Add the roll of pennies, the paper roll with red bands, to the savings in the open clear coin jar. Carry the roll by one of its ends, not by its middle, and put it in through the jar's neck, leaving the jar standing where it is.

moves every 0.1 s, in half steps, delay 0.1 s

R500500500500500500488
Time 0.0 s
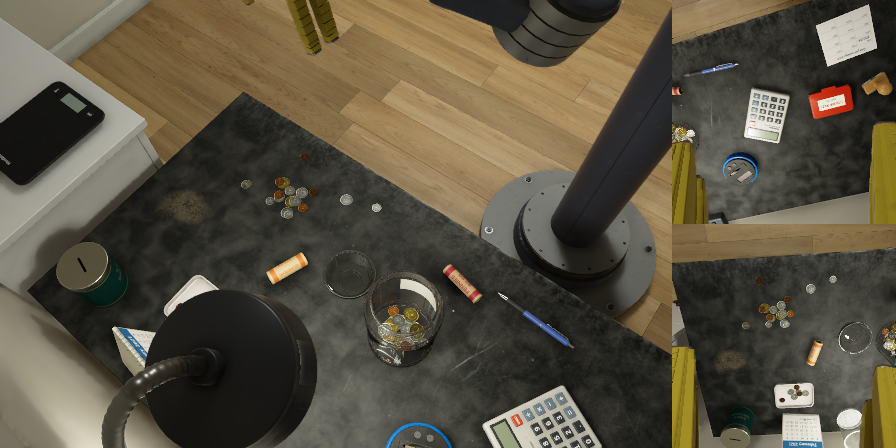C561 R474629400500600500567500426110e549600370 L597634290500600500567500426110e679592309

R504504497
R507508495500500500476e511500494
R521524482500494500500
R539542467498486498473
R556558456498474498500
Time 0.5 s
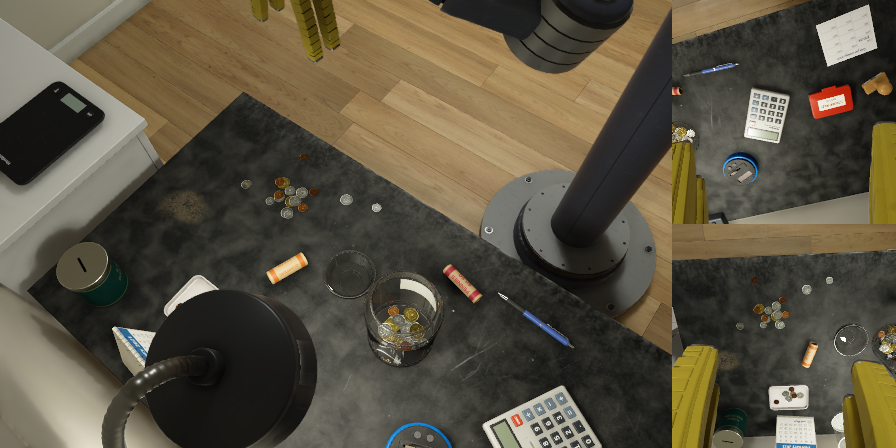C561 R479634396500600499571499429076e554604367 L597634290500600500567500426110e679592309

R563568449495460497486
R566572446495454497500
R566572446493452497482
R568574446493452497500
R566574446493452497500
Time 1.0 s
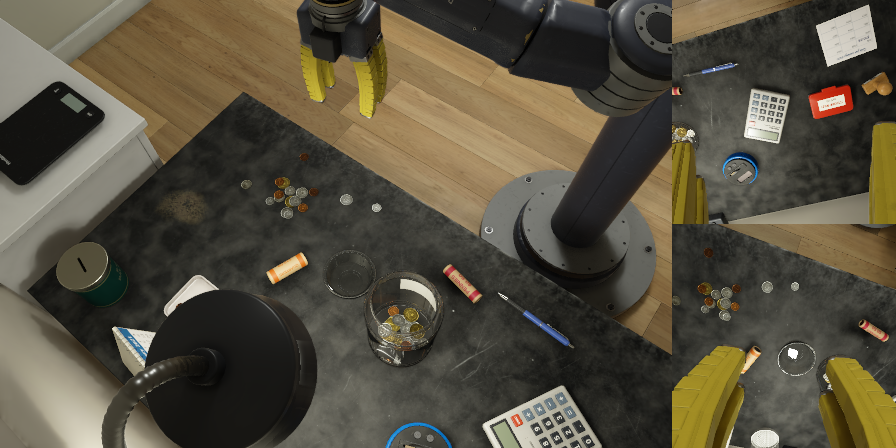C561 R497654382504600495594495465051e575616362 L597634290500600500567500426110e679592309

R548554462496464499500e558510492
R520522485e529464489
R504502497498498500500e509436490
Re503428491
Re501428494
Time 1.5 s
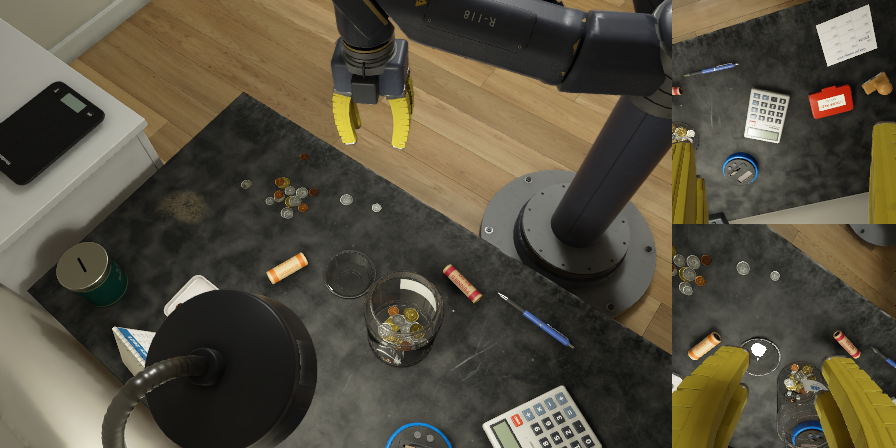C561 R503661377505600493598494481051e583607359 L597634290500600500567500426110e679592309

Re500426498
Re496424501
Re492424503
Re491424508
Re487424510
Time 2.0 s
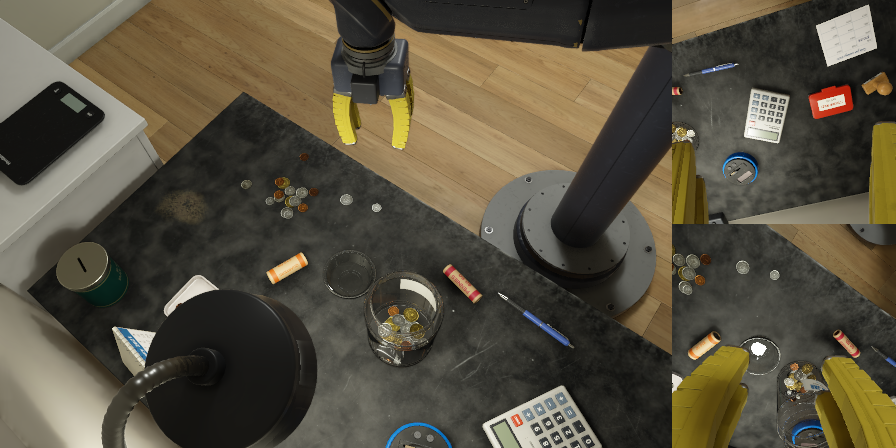C561 R503661377505600493598494481051e582586359 L597634290500600500567500426110e679592309

Re484424515
Re481424517
Re477424522
Re472426527
R502500498500498500487e472430529
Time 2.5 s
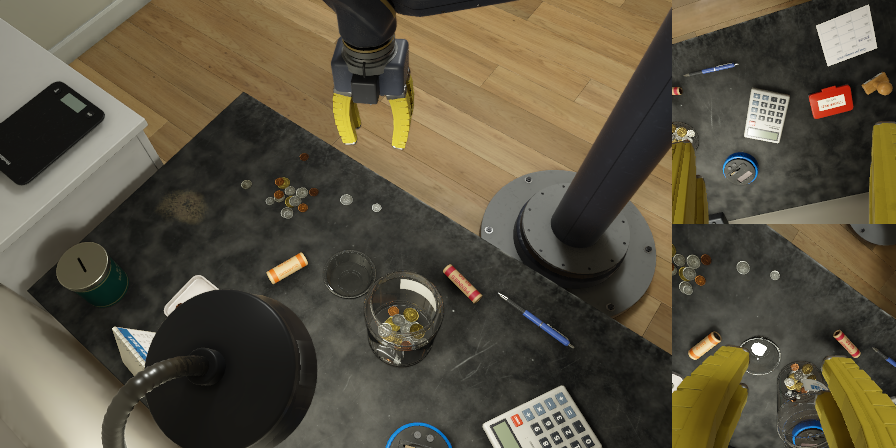C561 R503661377505600493598494481051e578569363 L597634290500600500567500426110e679592309

R521524482498482500500e490464514
R548556462496464499475e513504496
R564574449494454499500e526528486
R564578447490452502500e528534483
R563578449490452502500
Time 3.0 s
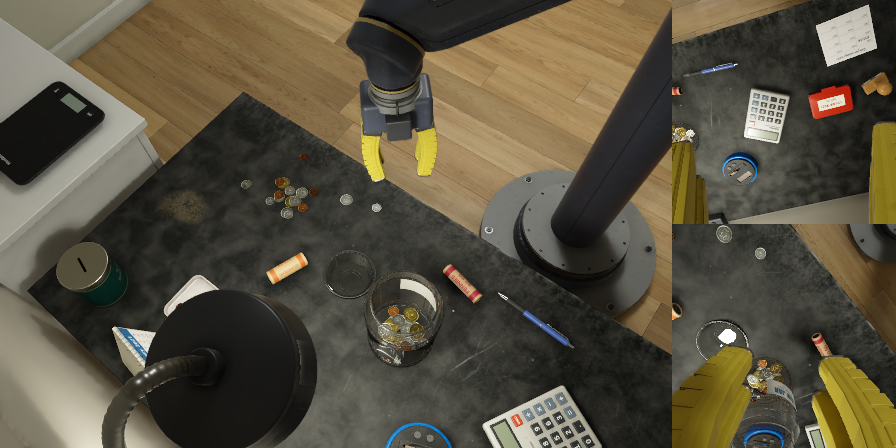C561 R515676366508599490599494513035e579565364 L597634290500600500567500426110e679592309

R563580451490452502500
R561582451490452502500
R557584454490452502500e512546488
R554586457490458502500
R548590462490468502500
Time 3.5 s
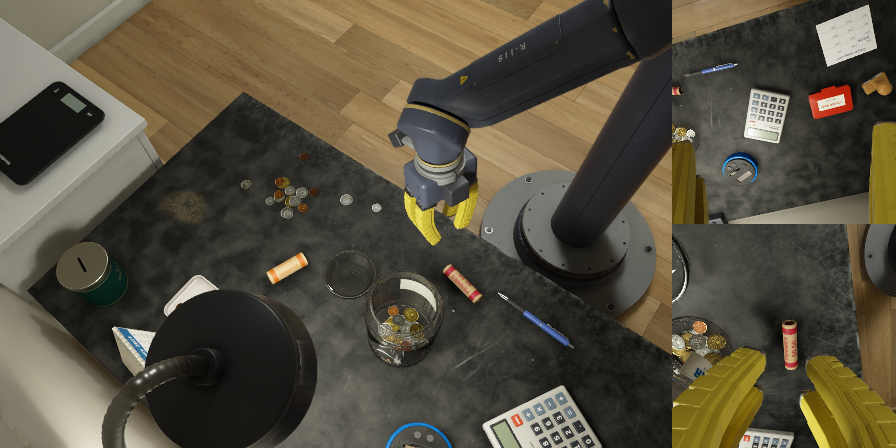C561 R531699353512598486583498556028e584579360 L597634290500600500567500426110e679592309

R536582472494480501500
R522568484
R509544492e498532498
R504522497
R500508498
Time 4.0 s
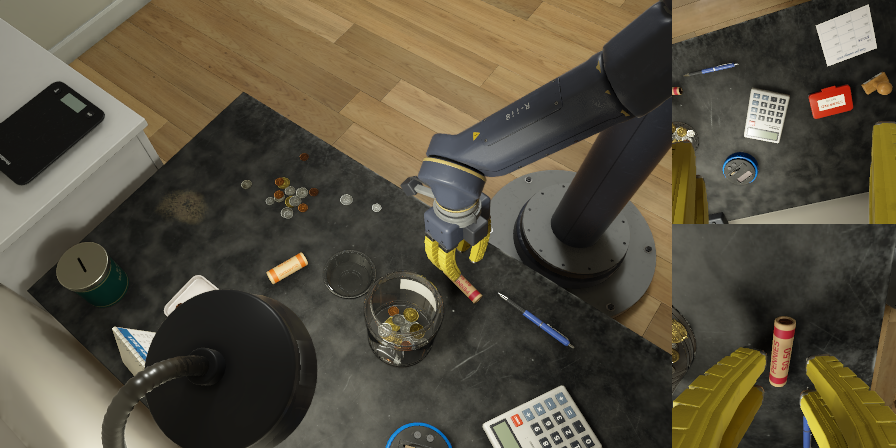C561 R537715349513598485578500563028e585591359 L597634290500600500567500426110e679592309

hold
hold
R507502493
R515506481
R527512467
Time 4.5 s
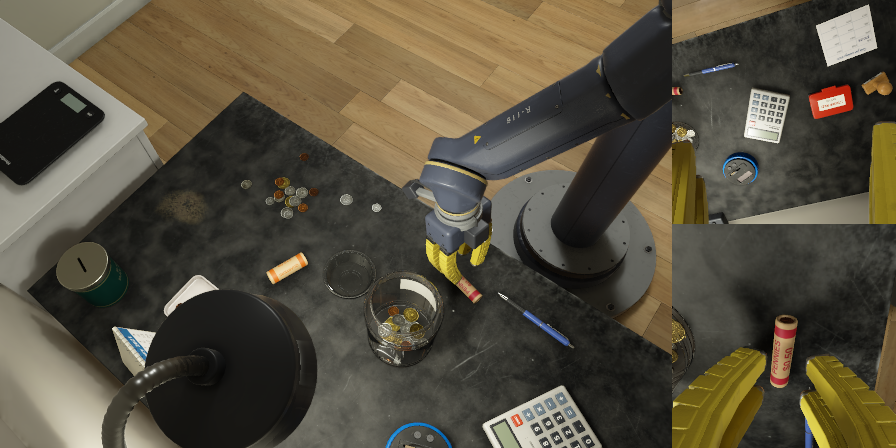C561 R538716347513598485578500563027e586592358 L597634290500600500567500426110e679592309

R534520458e522512498
R532532458e510516498
R527540465e502526500
R517542481e498530500
R505538493
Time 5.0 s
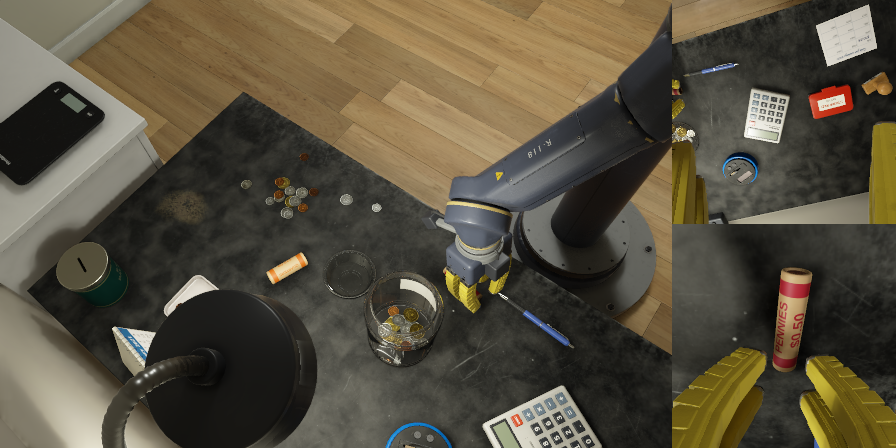C561 R546725337513598485578499563028e590598358 L597634290500600500567500426110e679592309

R500528500
R498514500
R500504500
hold
R500500500500500500472
hold
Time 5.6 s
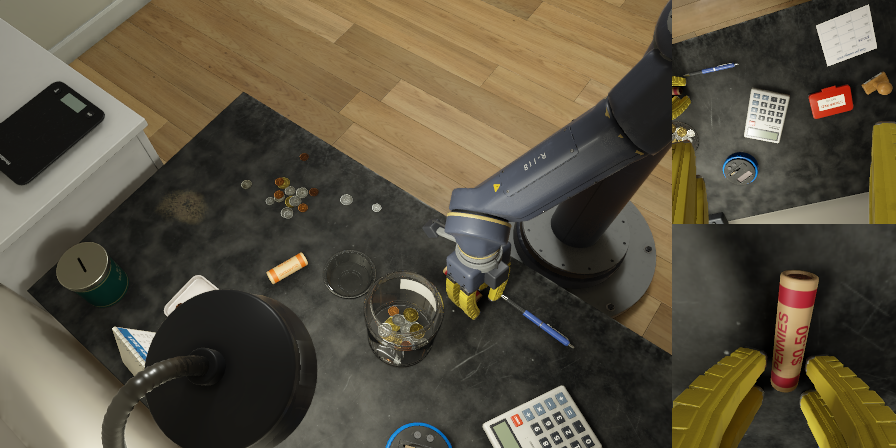C561 R546729337513598485578500563028e589602358 L597634290500600500567500426110e679592309

hold
hold
hold
hold
hold
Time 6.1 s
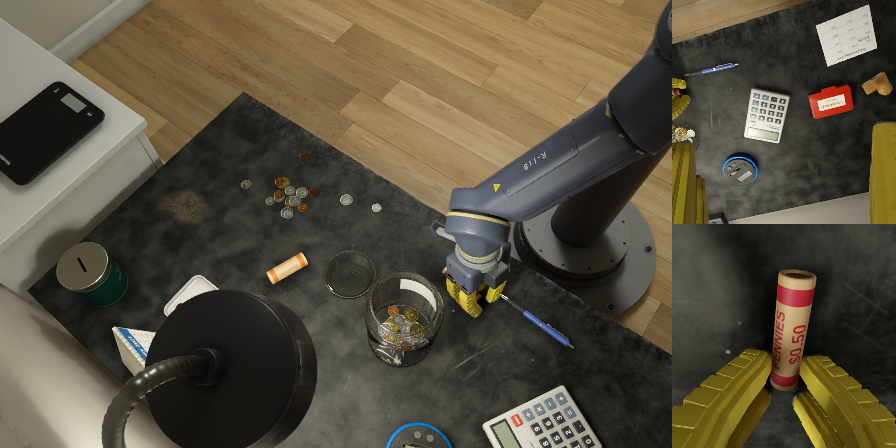C561 R546729337512598485578500563016e589602358 L597634290500600500567500426110e679592309

hold
R500496500
R500488500
R500470500498500498500
R500448500495500497500
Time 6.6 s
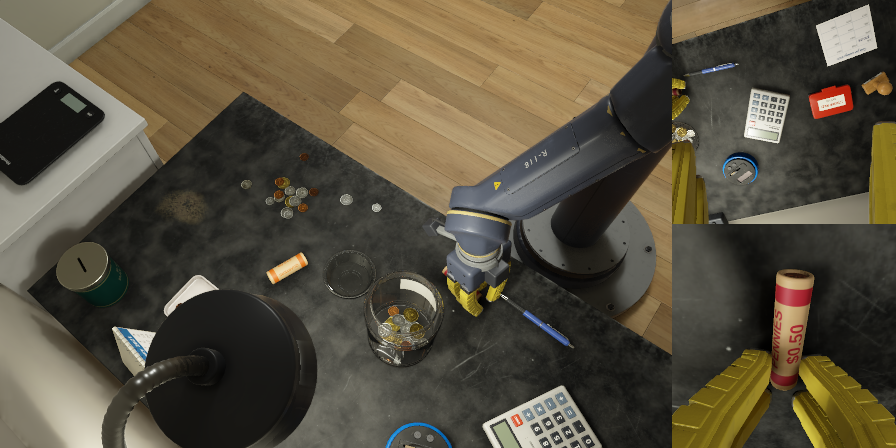C561 R546727337513598485578500563016e589601358 L597634290500600500567500426110e679592309

R500422498486500490500
R499406496479500481500e469426507
R497400494471500474500e455430511
R494396491467500471500e446436515
R490396487465498469500e438442518
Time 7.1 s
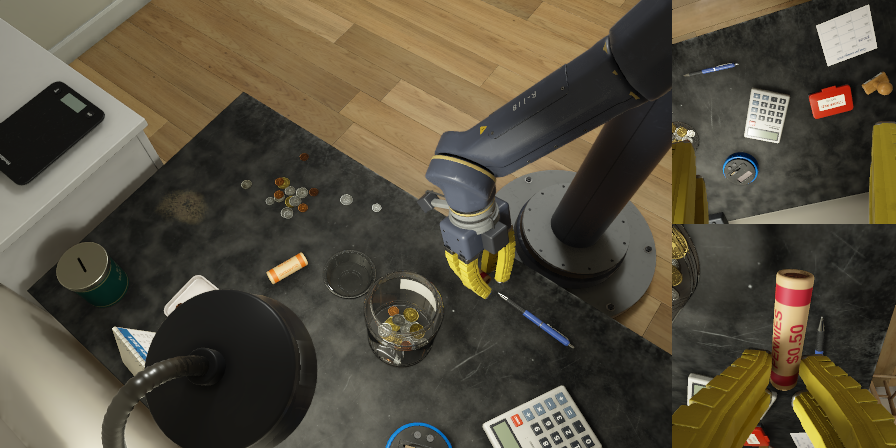C561 R545701336529588463578501562016e582580360 L597634290500600500567500426110e679592309

R486396486465498469500e431448524
R476400480465500469500e423458527
R467404471465500469500e420470530
R453416461465498469500e412490529
R440430453465500469500e410516529
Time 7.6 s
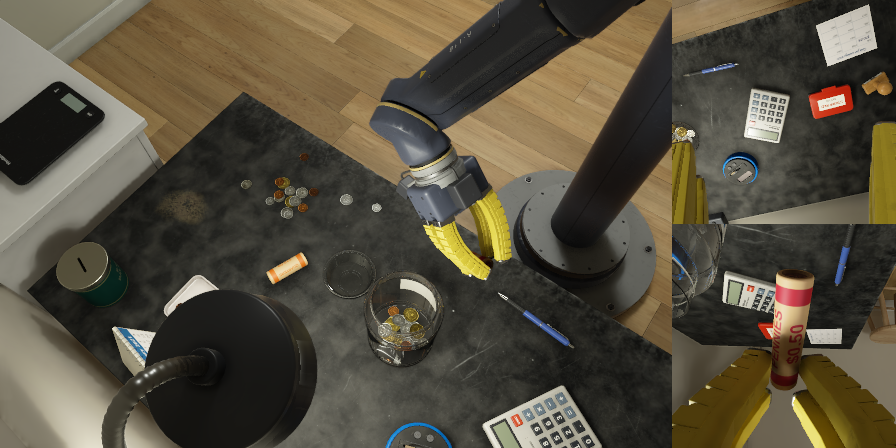C561 R538674329550561438578500563016e562571367 L597634290500600500567500426110e679592309

R426454447467500471500e420552519
R422472446470500477500e441580510
R433488452479502485500e468584501
R447498462489504494500e491574495
R469502475495502497500e503552493
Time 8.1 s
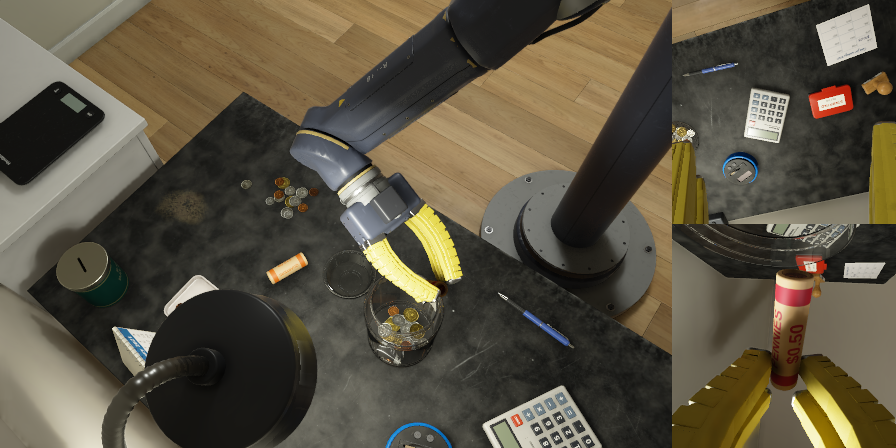C561 R521667317559537428577500563016e549585370 L597634290500600500567500426110e679592309

R486502486e507530495
R495502495500502500500
hold
hold
hold
R500510502
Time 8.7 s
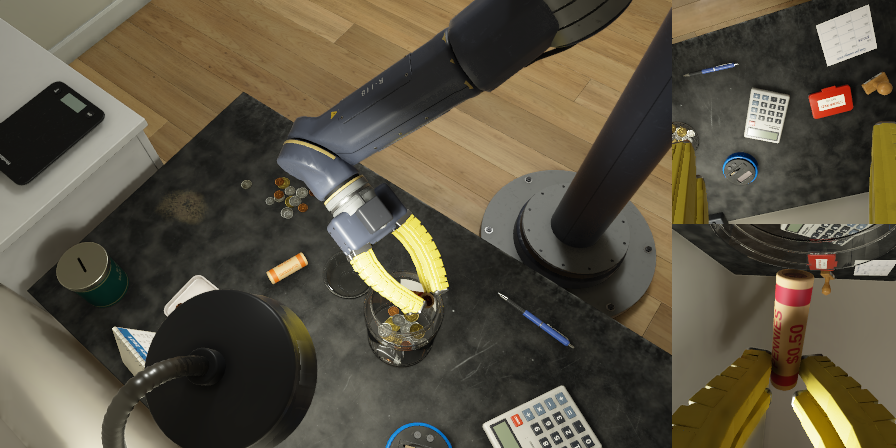C561 R518667314558536427578500563016e550593369 L597634290500600500567500426110e679592309

R498520502e504528497
R497536505e509548494
R497546505e510562496
R497552505e508566501
R497550505
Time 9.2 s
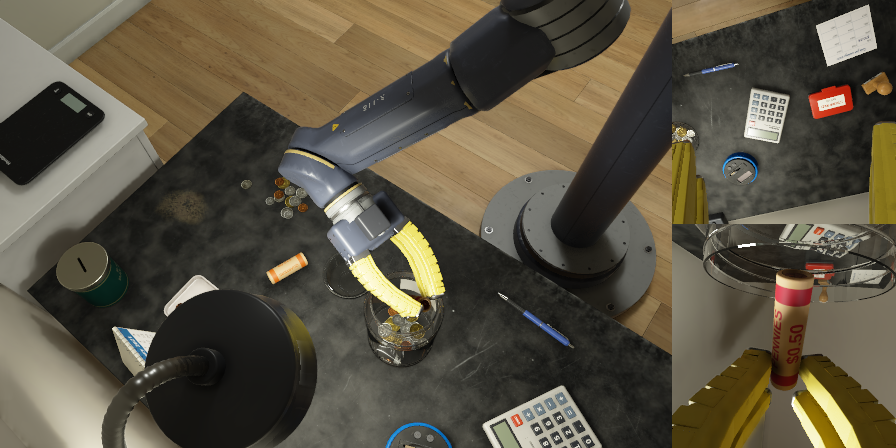C561 R517675315559536428578500563016e551602368 L597634290500600500567500426110e679592309

R499542504
R498532502
R498520502
R498508500
hold
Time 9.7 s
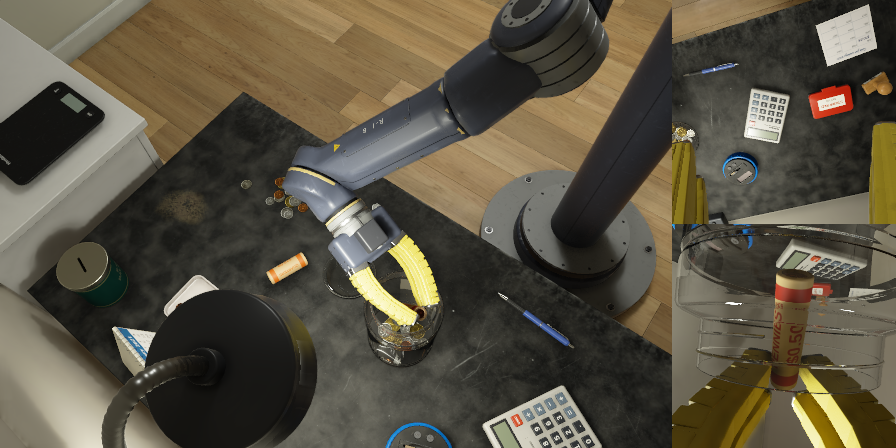C561 R516685316559536427578500563016e550613370 L597634290500600500567500426110e679592309

hold
R500500502
hold
R500500500500500500510
R500500500500500500507
hold
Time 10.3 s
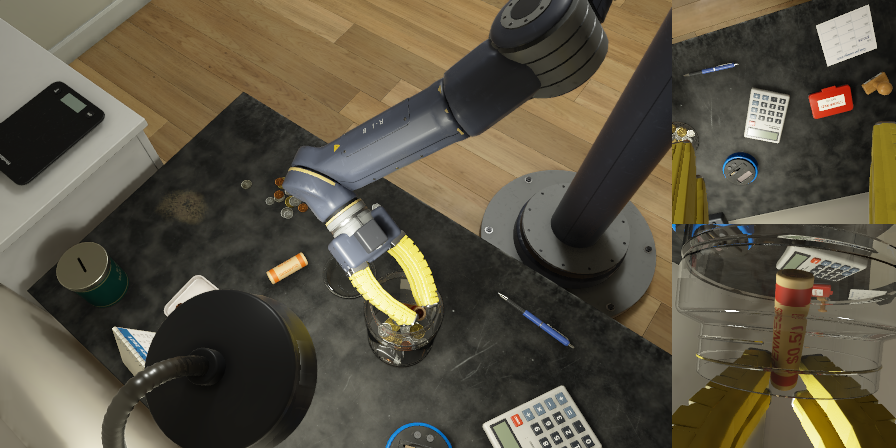C561 R516686316558536427578500563016e550613370 L597634290500600500567500426110e679592309

hold
hold
hold
R500498500
R498492500
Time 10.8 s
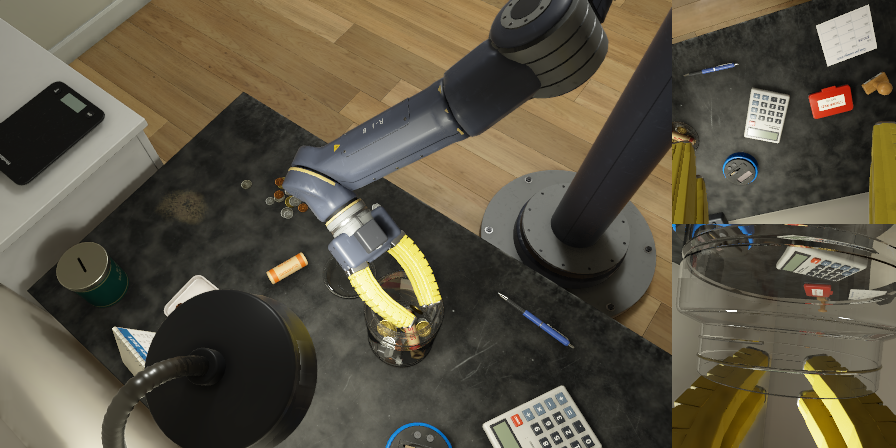C561 R516686316558536427578500562024e550613370 L597634290500600500567500426110e679592309

R496482503
R490458512
R482436523500500500540
R473426533500500500540
R466426540500498500540
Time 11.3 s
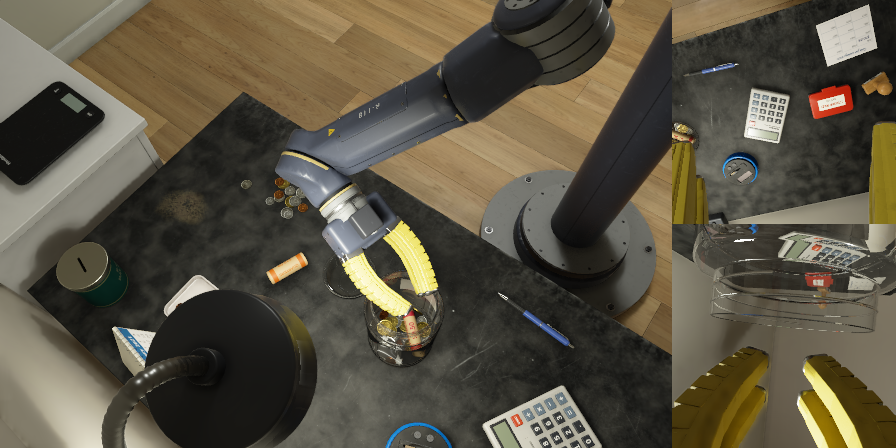C561 R513675320558536427578500562025e549601370 L597634290500600500567500426110e679592309

R464432542500498500540
R468444540
R478462526
R488480514
hold
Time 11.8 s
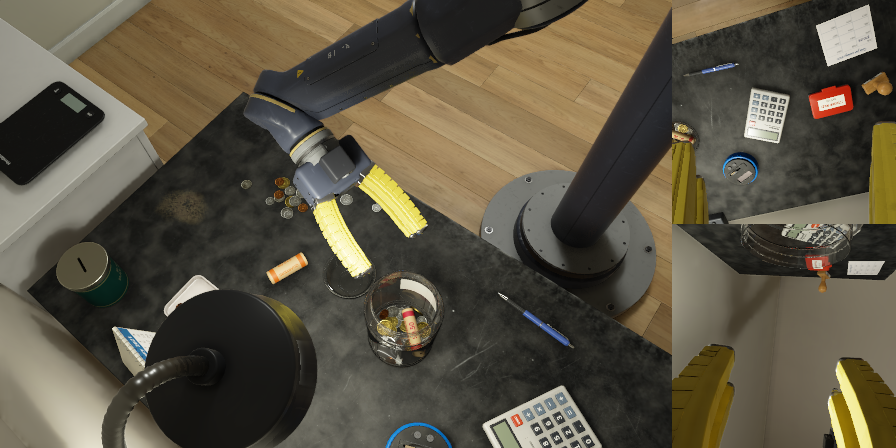C561 R506660329558536427578500562071e542589373 L597634290500600500567500426110e679592309

hold
hold
hold
hold
hold
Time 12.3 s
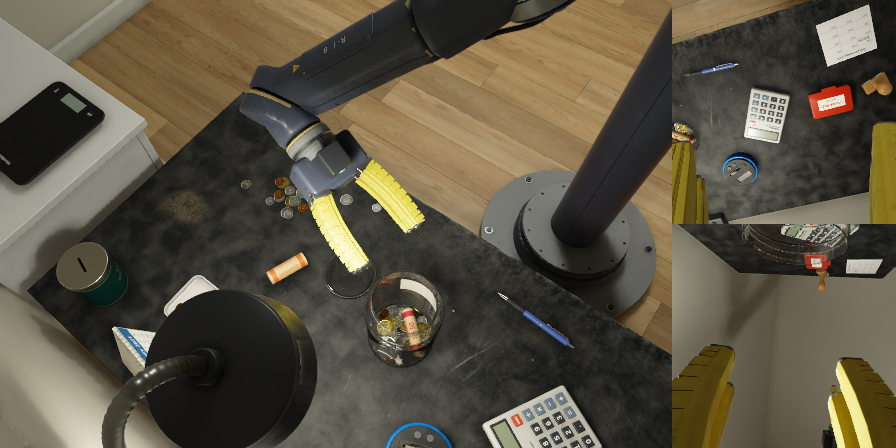C561 R506659330558536427578500563071e542589374 L597634290500600500567500426110e679592309

hold
hold
hold
hold
hold
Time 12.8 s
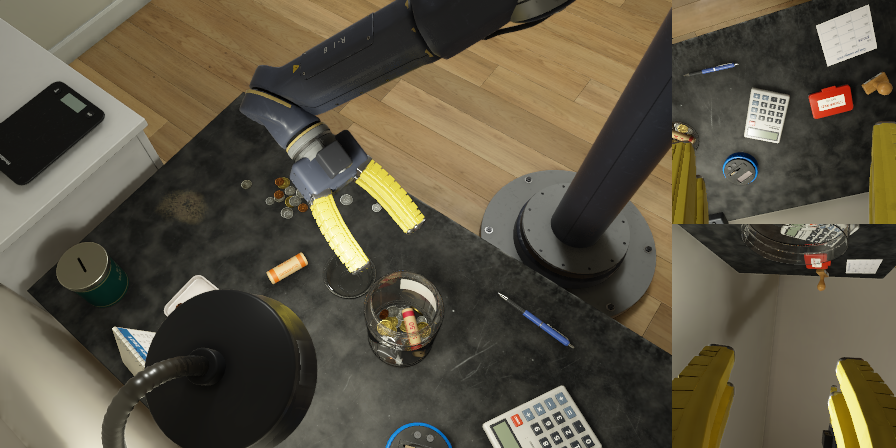C561 R506659330558536427578500563071e542589374 L597634290500600500567500426110e679592309

done
